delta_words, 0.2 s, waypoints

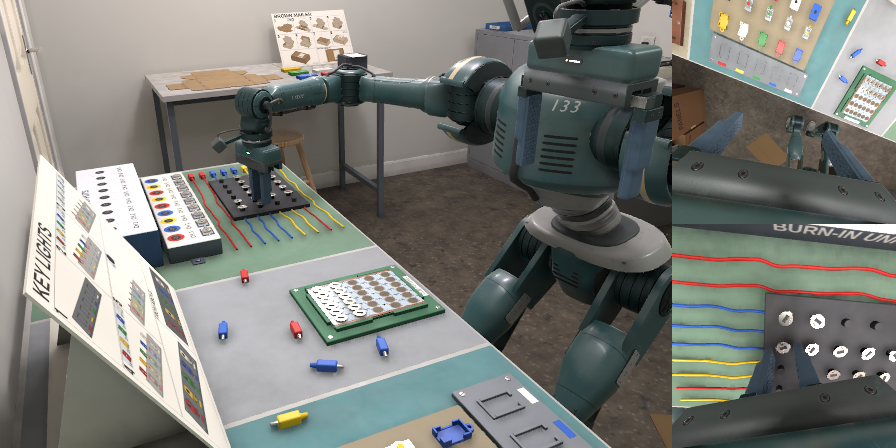R -178 466 1194, -1 100 1, -66 -1 75, 27. L 233 193 553, 0 100 0, -54 0 84, 110. Base. Camera 501, -1 41 91, 100 3 0

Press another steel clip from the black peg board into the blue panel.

R down 6 L right 0 B500500500
